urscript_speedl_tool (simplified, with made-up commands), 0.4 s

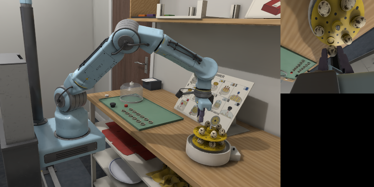R 259 355 859, 0 100 1, -4 1 -100, 24. Base. Camera 514, 1 30 96, 100 -4 0

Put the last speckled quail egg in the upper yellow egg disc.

speedl(in_tool([0.000, -0.001, 0.073, 0.00, 0.00, 0.00]), a=5)
rq_move(179)
set_base([0.000, 0.000, 0.000])
